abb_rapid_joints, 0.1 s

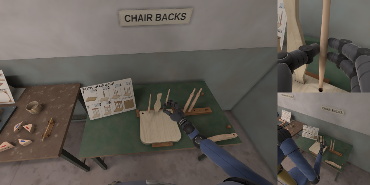R joints -6 42 -31 101 12 5 124, 729 -254 165, 90 42 -9, 42 -91 0, 12, tips 0 -18 176, 15 16 178, -15 17 178. Torso joints 905. Base. Camera 132 -10 998, 66 -2 -75, -3 -100 0
MoveAbsJ [-6.2,41.6,-31.3,101.5,12.0,5.2,123.7], vmax, fine, tool0;
g_MoveTo 11.8;
Set_thumb [0.0,-18.1,176.3];
Set_index [15.2,15.8,178.0];
Set_middle [-15.2,16.8,177.9];
Set_torso [905.1];
Set_base [0.0,0.0,0.0];

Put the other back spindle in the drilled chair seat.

MoveAbsJ [-5.9,41.4,-31.4,101.1,11.8,5.3,123.7], vmax, fine, tool0;
g_MoveTo 0.0;
Set_thumb [0.0,-13.0,174.6];
Set_index [15.2,12.2,176.5];
Set_middle [-15.2,13.1,176.6];
Set_base [0.0,0.1,0.0];
